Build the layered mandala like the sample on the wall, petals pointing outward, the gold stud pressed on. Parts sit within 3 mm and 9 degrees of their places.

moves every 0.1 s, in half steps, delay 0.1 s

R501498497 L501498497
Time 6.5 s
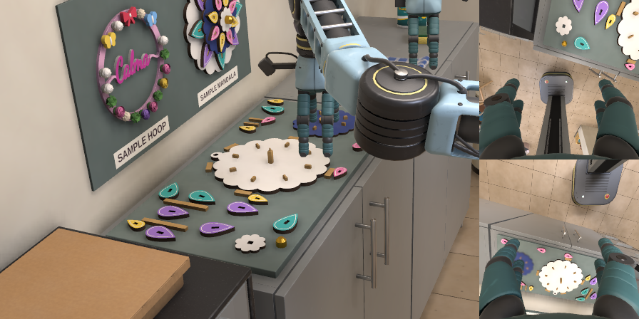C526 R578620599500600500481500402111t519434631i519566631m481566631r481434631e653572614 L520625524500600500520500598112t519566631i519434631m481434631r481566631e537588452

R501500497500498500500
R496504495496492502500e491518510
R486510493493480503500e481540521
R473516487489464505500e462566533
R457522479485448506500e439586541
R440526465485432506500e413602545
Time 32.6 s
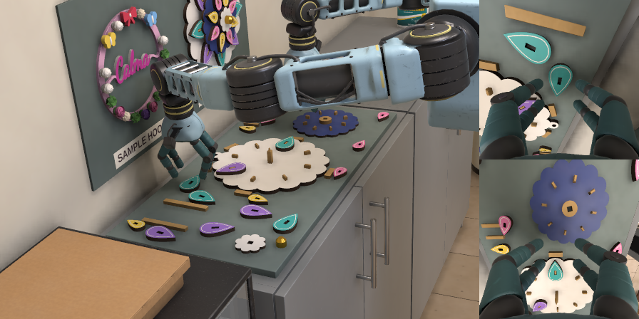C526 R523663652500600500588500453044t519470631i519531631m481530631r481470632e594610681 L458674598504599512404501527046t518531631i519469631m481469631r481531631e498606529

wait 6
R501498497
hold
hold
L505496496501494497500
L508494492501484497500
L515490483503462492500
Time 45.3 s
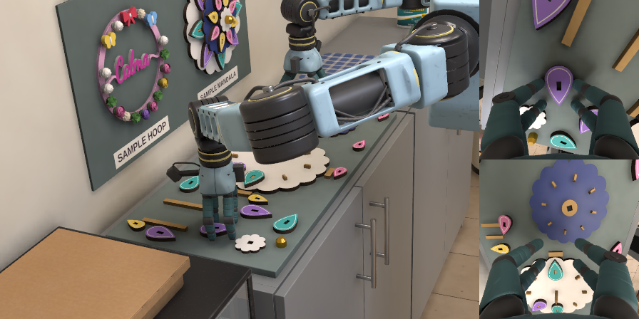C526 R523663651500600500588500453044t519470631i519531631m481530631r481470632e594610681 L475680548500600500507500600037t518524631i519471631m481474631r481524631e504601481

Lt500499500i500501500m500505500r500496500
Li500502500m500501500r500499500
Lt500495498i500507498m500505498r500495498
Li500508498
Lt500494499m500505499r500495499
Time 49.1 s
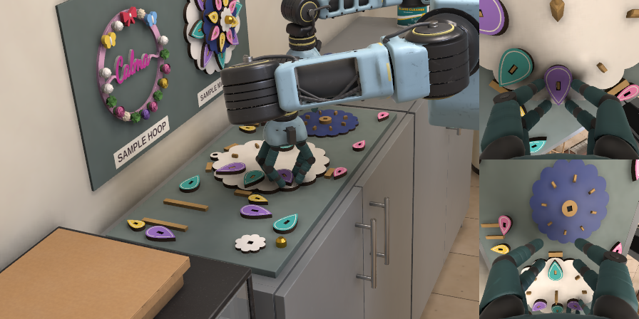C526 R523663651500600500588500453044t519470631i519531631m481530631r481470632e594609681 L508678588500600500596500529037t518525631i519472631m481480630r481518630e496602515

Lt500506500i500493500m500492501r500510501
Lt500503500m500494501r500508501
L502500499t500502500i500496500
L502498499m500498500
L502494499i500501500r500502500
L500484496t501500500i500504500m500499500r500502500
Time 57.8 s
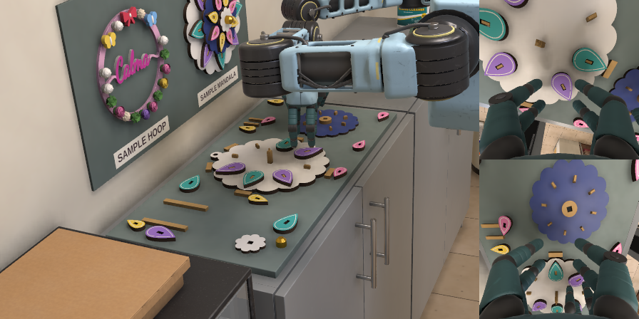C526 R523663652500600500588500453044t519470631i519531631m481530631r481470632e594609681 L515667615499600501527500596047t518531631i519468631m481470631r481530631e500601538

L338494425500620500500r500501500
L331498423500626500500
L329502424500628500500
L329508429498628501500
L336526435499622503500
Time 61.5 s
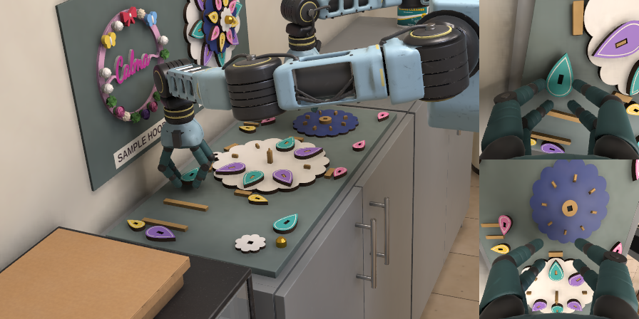C526 R523663651500600500588500453044t519470631i519531631m481530631r481470632e594609681 L458674592500600500600500492037t518526631i519474631m481484630r481521630e497604528

L593490578500380500500
L600496588502368499500
L601498590502364499500
L594502589502370499500
L582506583500382500500
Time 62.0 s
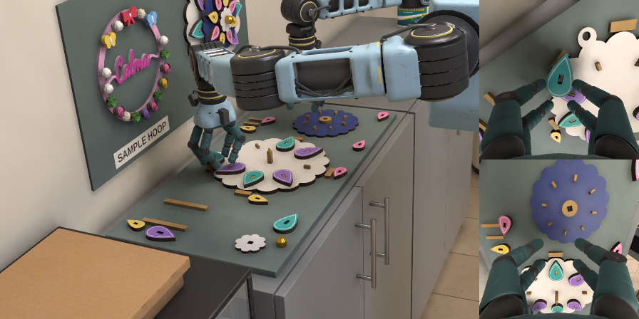C526 R523663651500600500588500453044t519470631i519531631m481530631r481470632e594609681 L477673609500600500572500570037t518526631i519474631m481484630r481521630e501605538

L563506562500410500500
L541506541501440502500
L522502521
L509500507503486501500
hold
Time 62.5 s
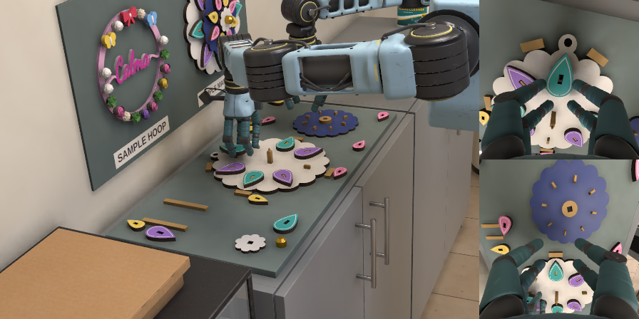C526 R523663652500600500588500453044t519470631i519531631m481530631r481470632e594609681 L487674620499600499529501596037t518526631i519474631m481484630r481521630e504606546

hold
hold
hold
L501502497500502500500
L500504496498502501500
L502508495
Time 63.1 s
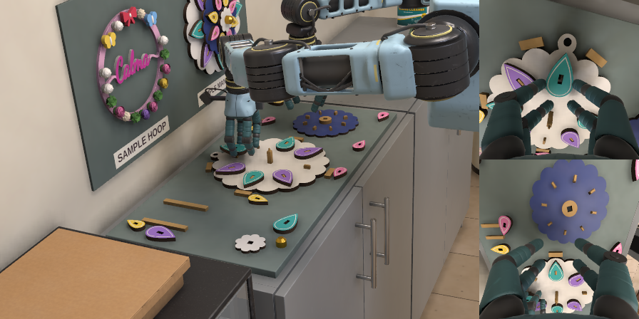C526 R523663652500600500588500453044t519470631i519531631m481530631r481470632e594609681 L487674620499600500528500596037t518526631i519474631m481484630r481521630e505606546

L503512497499502503500
L501516497
L501516497
L501512497
L501510497t500497500i500505499
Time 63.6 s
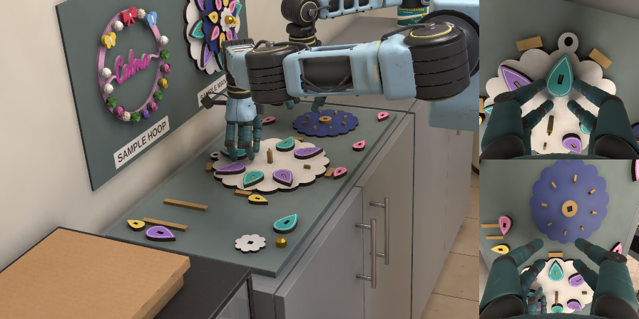C526 R523663652500600500588500453044t519470631i519531631m481530631r481470632e594609681 L487677620498600499529501596037t518526631i519474631m481484630r481521630e505607547

Lt500499500i500502500
Lt500501500i500499500m500499500r500501500
Lt500503500i500497500m500496500r500504500
Lt500505500i500495500m500495500r500505500
Li500496500
Lr500504500
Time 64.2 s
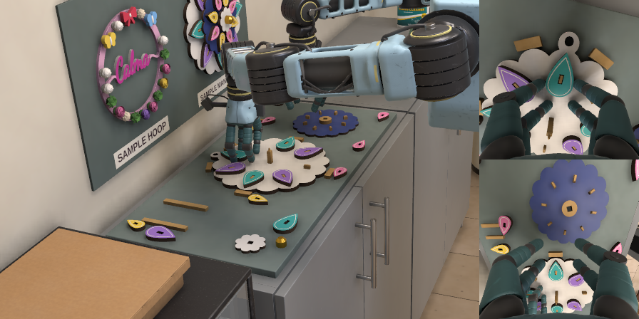C526 R523663651500600500588500453044t519470631i519531631m481530631r481470632e594609681 L487678620498600499529501596043t518529631i519470631m481480630r481523630e505608547

Lt500503500
Rt500505500i500494500m500495500r500505500 Lr500503501
R501498497500498500500 L504496498
R504498498500496500500t500501500i500498500m500499500r500502500 L503488497
R507498501498492501500t500504499i500493498m500493498r500508498 L499474492t500499500e495482498
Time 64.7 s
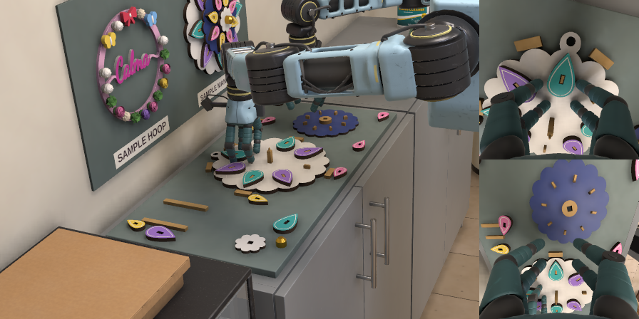C526 R523663651500600500589500454036t519474631i519526632m481526631r481473632e594609681 L487678620498600499529501596047t518532631i519469631m481479630r481526630e505607547

R512498503498486501500t500501500i500498500m500499500r500502500 L491464480t500498500m500492501r500503500
R515498505498480501500t500504500i500494499m500494499r500507499 L475464450m500491501r500503500
R518498506498478501500t500500501i500501500m500501500r500499500 L458472416i500501500r500503500
R518498506498476501500i500502500m500501500r500498500 L440484382499502498500
R518498506496476502500t500499500 L428492361496506495500m500497500
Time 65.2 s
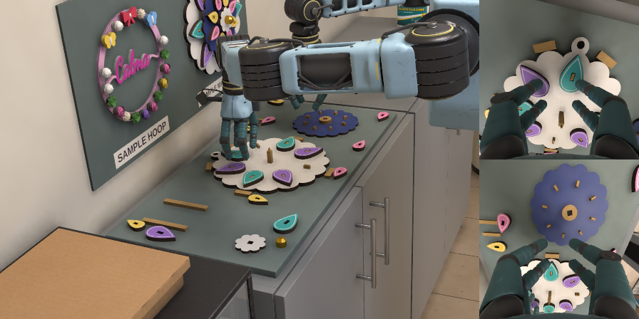C526 R526663653500600498593500464030t519476631i519523631m481523630r481478631e597609683 L482672612498600500529501596046t518531631i519469631m481471631r481530631e499603536

R518498507496476502500 L424496350493510494500
R518498507496476502500 L420496345490512491500
R519498509496474502500 L419496343488514492500
R519498509497474499500 L419498343485516491500
R519498509497476499500 L420498345485518491500
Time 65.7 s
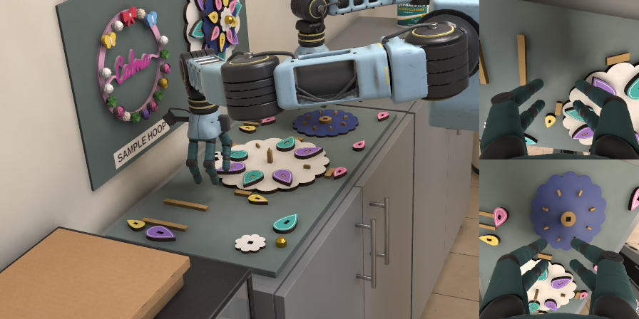C526 R529663655499600496598500481033t519475631i519525631m481524631r481475631e602608684 L466671582502600495536504593045t518531631i519469631m481469631r481530631e496602513

R519498509497476499500 L420498345484518494500
R518498507496476502500 L420496347484518494500
R519500509496476502500 L423496352484518494500
R519504509496474500500 L433496372484518494500
R519510509497474499500 L448498398484518494500
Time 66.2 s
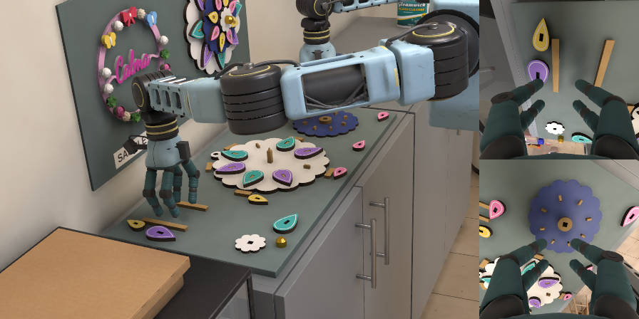C526 R532663656500600493600500498033t519475631i519525631m481524631r481475631e606608685 L450671551506599484548511587045t518531631i519469631m481469631r481530631e496601502

R519530509497476499500 L468502433485518495500
R517550510498480501500 L483504466488516497500
R514552507498484501500 L494504485490512498500
R510544504 L498504496
L499502498496504500500
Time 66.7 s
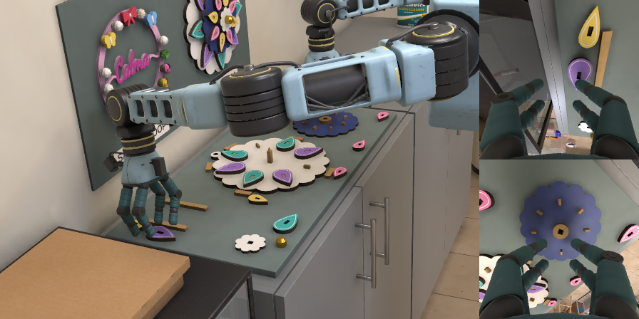C526 R535670658501600492599500513033t519475631i519525631m481524631r481475631e608610685 L445671540508597475557516580045t518531631i519469631m481469631r481530631e496601503

R504512500500498500500
hold
hold
hold
hold
hold
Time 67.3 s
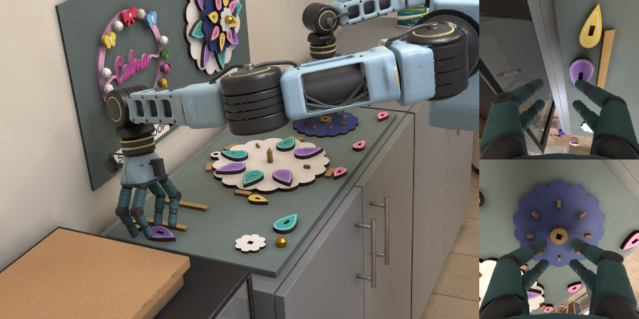C526 R536673659502600491599500515033t519475631i519525631m481524631r481475631e608610685 L444672540507596474558517579045t518531631i519469631m481469631r481530631e496601504

L504498500
hold
L504498500
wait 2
L504502498
L504508498
L504516498
L504522498
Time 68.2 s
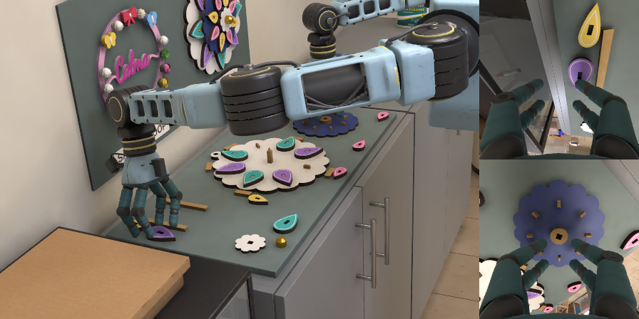C526 R536673659502600492599500515033t519475631i519525631m481524631r481475631e608610685 L445672540507596474558517579045t518531631i519469631m481469631r481530631e496602504

L504520498
L504516498
L503510492
L503504486
L502502473
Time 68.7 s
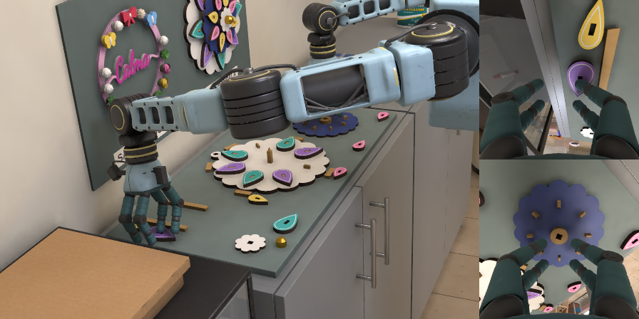C526 R536673659502600491599500515033t519475631i519525631m481524631r481475631e608610685 L445676539507596474558517579045t518531631i519469631m481469631r481530631e496603504

L502502464t500501501
L503502466
L503502471t500500501
L503500481
L502494488t500498500
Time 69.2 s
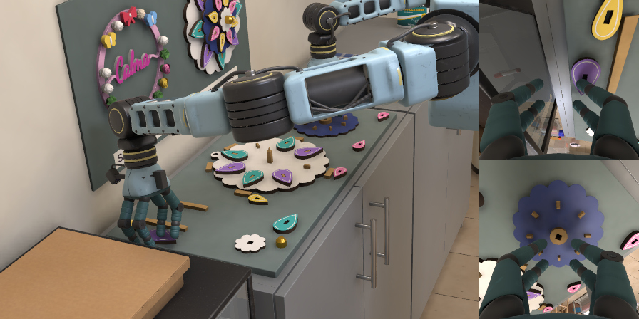C526 R536673659502600491599500515033t519475631i519525631m481524631r481475631e608610685 L445675535507596475558516580047t519533631i519469631m481469631r481530631e497602499

L504482498502498499500
L508474508508498499500
L515478524519496499500
L522492536529496497500
L520504537529496497500
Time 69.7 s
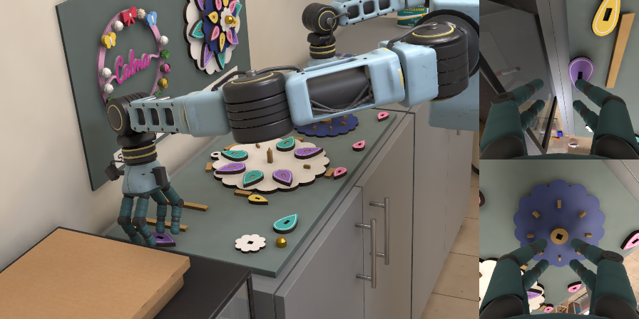C526 R536673659502600491599500515033t519475631i519525631m481524631r481475631e608610685 L446672536508598480557511581045t519531631i519469631m481469631r481530631e498601496

L516510528524496496500e503504488
Le499500498
L506502508
hold
hold
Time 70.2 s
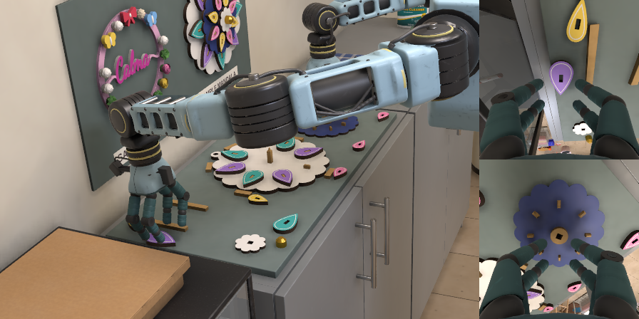C526 R536673659502600492599500515033t519475631i519525631m481524631r481475631e608610685 L449674541510599493556500583045t519531631i519469631m481469631r481530631e498602494

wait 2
L502504499
L502510499
L502520499
L502528499
L504526498
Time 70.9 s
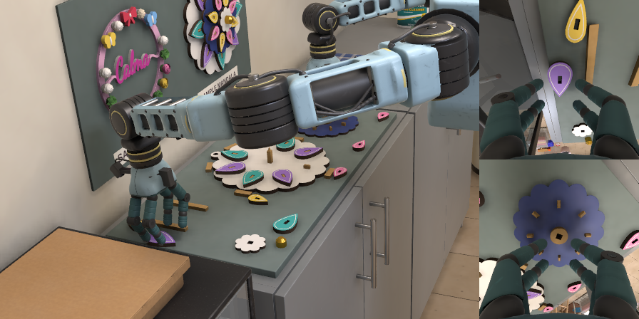C526 R536673659502600492599500515033t519475631i519525631m481524631r481475631e608610685 L449676541510599493556500583045t519531631i519469631m481469631r481530631e498603495

L504522500t500494500i500505500m500506500r500495500
Lt500490500m500511500r500490500
Lt500495500i500505500m500510500r500496500
L501502497t500494500i500506500m500505500r500496500
Lt500498499i500503499
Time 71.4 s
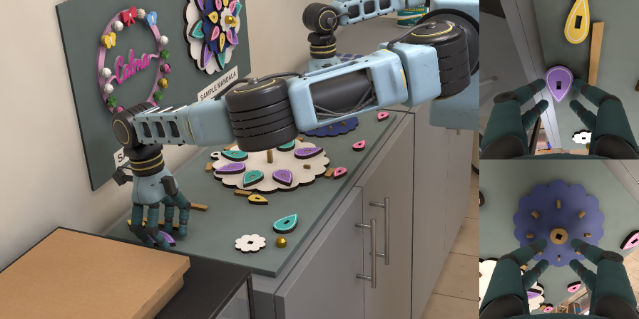C526 R536673659502600491599500515033t519475631i519525631m481524631r481475631e608610685 L449679542510599494556500583037t519526632i519473631m481478631r481524631e498604495

Lt500495499i500507498m500503499r500495499
Li500506498
L501496497t500494499m500504499r500495499
L501488497
L501472497
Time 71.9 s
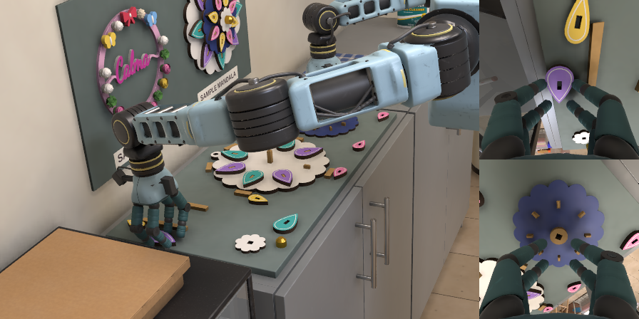C526 R536673659502600491599500515033t519475631i519525631m481524631r481475631e608610685 L449679541510599494556500583035t518525631i519474631m481482630r481519630e498604495

L503458503500498500500i500506499
L514458518500486500500
L526466541500470500500
L547480580500442500500
L564490616500418500500
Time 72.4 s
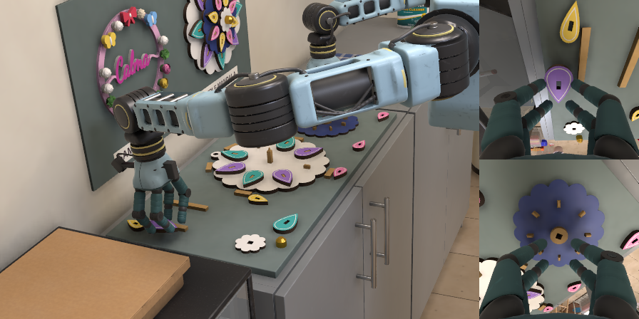C526 R536673658502600492599500515033t519475631i519525631m481524631r481475631e608610685 L452672547511599495543500590035t518524631i519474631m481482630r481518630e498601496

L578496643500398500500
L583498656500388500500
L583498662500382500500e490504584
L582498663502380499500e493502592
L579496662502378499500
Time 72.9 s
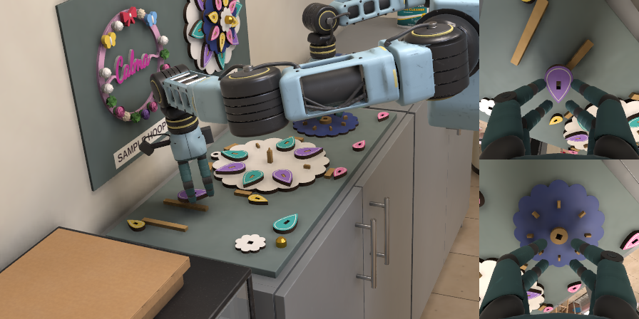C526 R536673659502600492599500515033t519475631i519525631m481524631r481475631e608610685 L467672579511599503469500595035t518524631i519474631m481482630r481518630e496602510

L576498661502378499500
L574498660502380499500
L573500658502380499500
L571500654502380499500
L570500651503380501500
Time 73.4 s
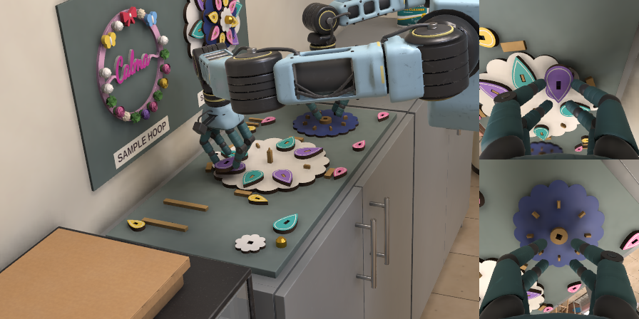C526 R536673659502600492599500515033t519475631i519525631m481524631r481475631e608610685 L480672608506599510412501548035t518524631i519474631m481482630r481518630e497603528

L565502640503386501500
L559504625501396502500
L543504592501420502500
L529504559503448501500
L514502529503472501500
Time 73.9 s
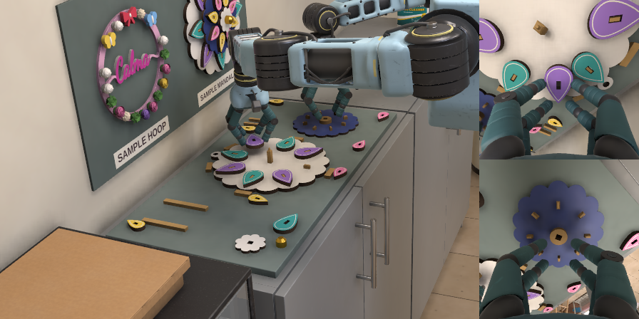C526 R536673659502600491599500515033t519475631i519525631m481524631r481475631e608610685 L492673634498599511402500479035t518524631i519474631m481482630r481518630e508604553

hold
hold
hold
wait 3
L500498494
L498498494
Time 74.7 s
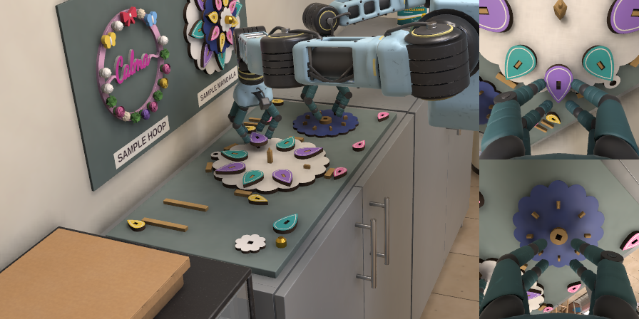C526 R536673659502600491599500515033t519475631i519525631m481524631r481475631e608610685 L493673637497599512404500471035t518524631i519474631m481482630r481518630e511605557

hold
hold
hold
L503500497
L503502497501500502500
L503508497
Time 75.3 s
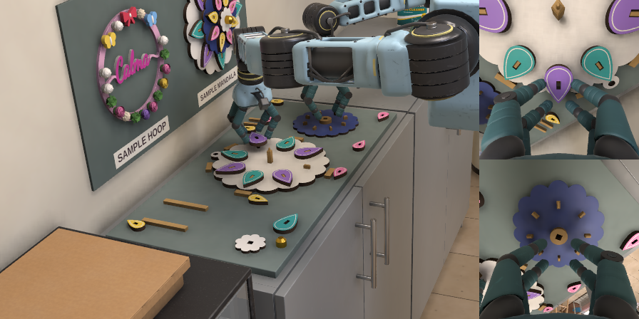C526 R536673659502600491599500515033t519475631i519525631m481524631r481475631e608610685 L492673637496599512404500471035t518524631i519474631m481482630r481518630e511605556

L503512497
L503516497
L501516497
L501512497
L501508497t500497499i500505499
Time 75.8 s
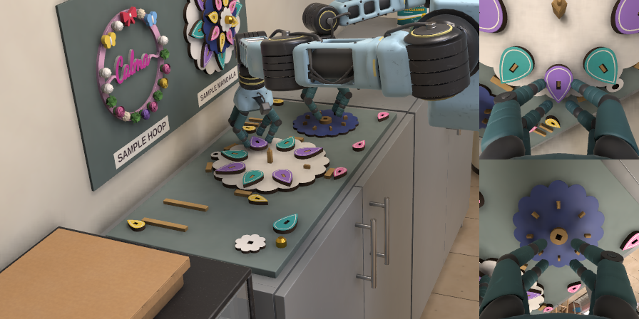C526 R536673659502600491599500515033t519475631i519525631m481524631r481475631e608610685 L492676637496599512404500471035t518524631i519474631m481482630r481518630e512606557

Lt500499500i500502500
Lt500501500i500499500m500499500r500501500
Lt500503500i500497500m500496500r500504500
Lt500505500i500495500m500494500r500506500
Lt500506500i500494500m500490501r500509501
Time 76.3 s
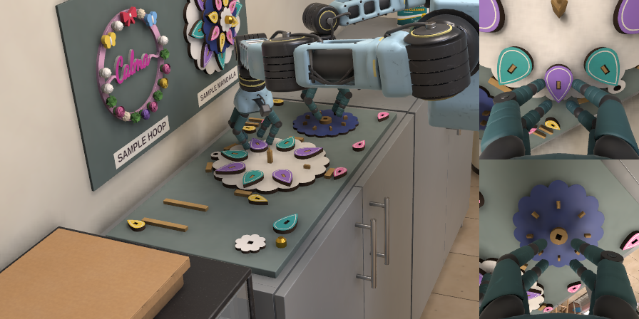C526 R536673659502600491599500515033t519475631i519525631m481524631r481475631e608610685 L492677637496599512404500471040t518527631i519472631m481480630r481521630e512607557

Lt500503500i500493500r500508501
Lm500493501r500506501
Li500496500r500504501
L500492496i500499500
L502482495i500501500
L502464488500502500500i500504500
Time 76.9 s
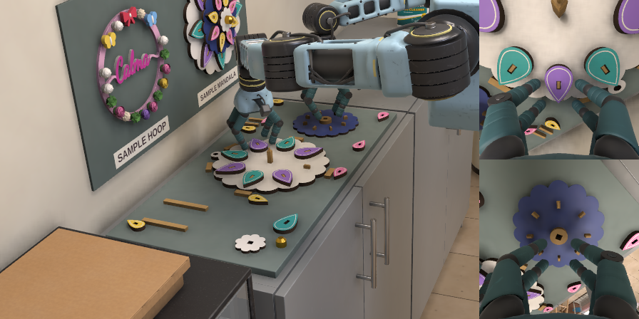C526 R536673659502600491599500515033t519475631i519525631m481524631r481475631e608610685 L492676637496599512404500471049t518531631i519465631m481471631r481529631e512606557

L505450476500506500500m500498500r500502500
L510450442497518499500
L516460404496530500500m500499500
L524476366493542499500
L528488341492550497500
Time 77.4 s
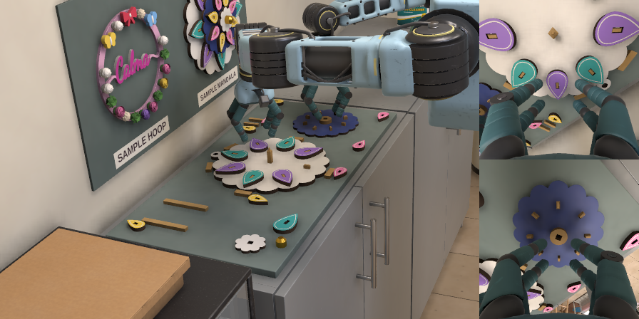C526 R536673659502600491599500515033t519475631i519525631m481524631r481475631e608610685 L494669630496599511402499479046t518531631i519469631m481469631r481531631e505601548

L531498326492556497500
L533500321490558498500e467480349
L534502319491558499500
L534500319489558500500
L534502317489558500500
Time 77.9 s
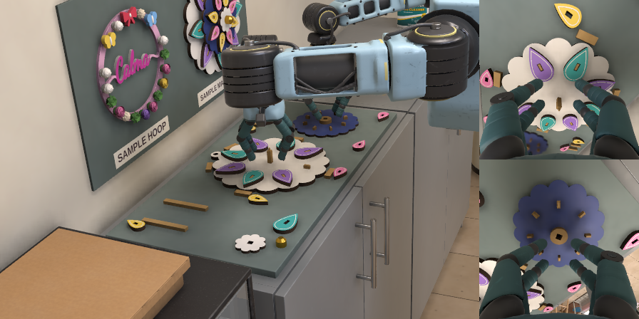C526 R536673659502600491599500515033t519475631i519525631m481524631r481475631e608610685 L500668593500600507402498519046t518531631i519469631m481469631r481531631e495597511

L534506319489558500500
L531520326492554501500
L529534342492550501500
L524538381494538500500
L517534421494526500500
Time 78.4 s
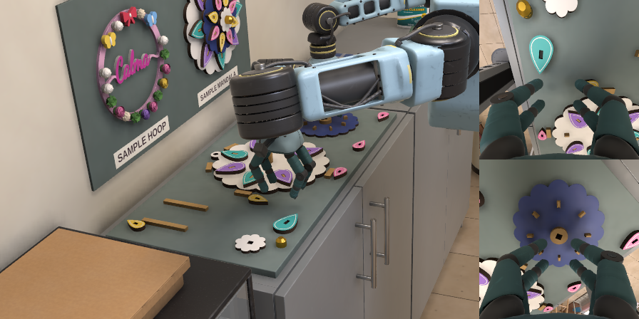C526 R536673658502600491599500515033t519475631i519525631m481524631r481475631e608610685 L506671559500600502416498554046t518531631i519469631m481469631r481531631e503597482

L511522459
hold
hold
hold
hold
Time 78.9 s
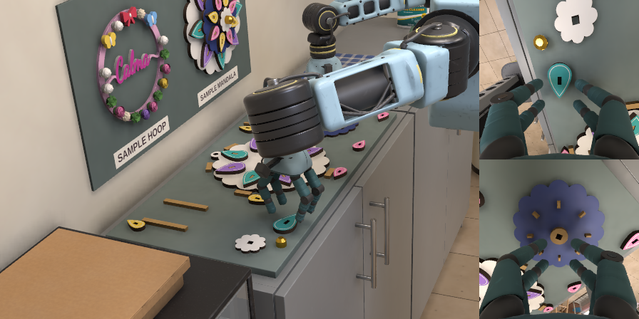C526 R536673659502600491599500515033t519475631i519525631m481524631r481475631e608610685 L508675551500600500421500561046t518531631i519469631m481469631r481531631e505598478

hold
hold
hold
L501500502
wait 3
L502504499
L501510497
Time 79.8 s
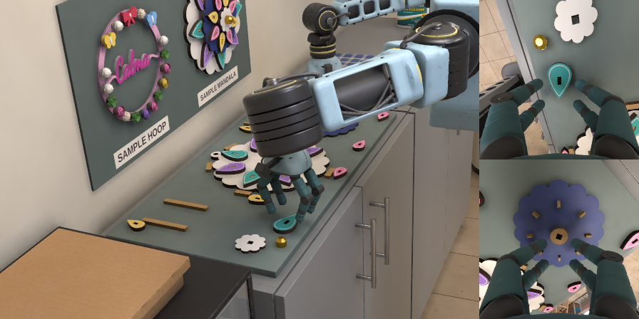C526 R536673659502600491599500515033t519475631i519525631m481524631r481475631e608610685 L507675552500600500421500561046t518531631i519469631m481469631r481531631e505598478

L501520497
L502526499e495504509
L502526499e495502509
L502520499t500495500i500506500m500506500r500494500
Li500511500m500510500r500489500
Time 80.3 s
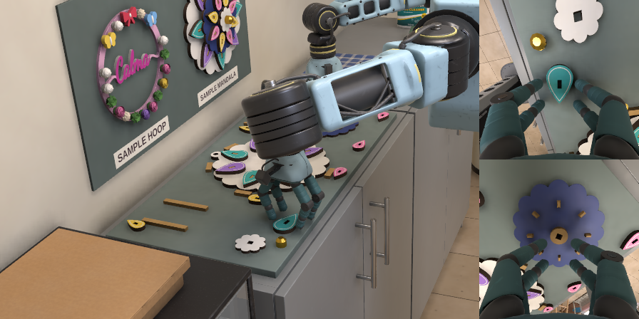C526 R536673659502600492599500515033t519475631i519525631m481524631r481475631e608610685 L507679552500600500421500561046t518530631i519469631m481469631r481531631e504599479

Lt500495500i500507500m500505500r500495500
Lt500494500i500505500m500505500r500494500
Lt500498499i500503499r500498499
Lt500496498i500507498m500506498r500493498
hold
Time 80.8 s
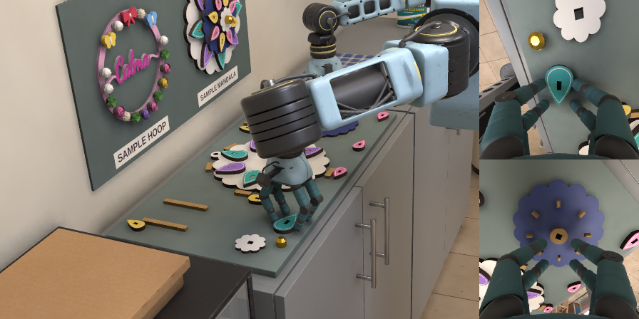C526 R536673659502600491599500515033t519475631i519525631m481524631r481475631e608610685 L507680552500600500421500561036t518526631i519474631m481478631r481524631e504599480

L501496497t500495499i500508499m500505499r500495499
L502488499t500496500
L504472505500506500500i500507499m500501500r500499500
L510458518500514500500
L521458550500540500500
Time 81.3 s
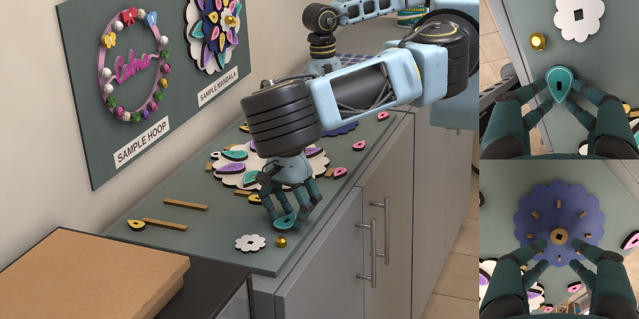C526 R536673659502600491599500515033t519475631i519525631m481524631r481475631e608610685 L508678552500600500421500561035t518525631i519475631m481482630r481518630e504599479

L532468582500568500500
L543480617500596500500e450488629
L548490636500612500500
L550496646502622499500
L551498648502624499500
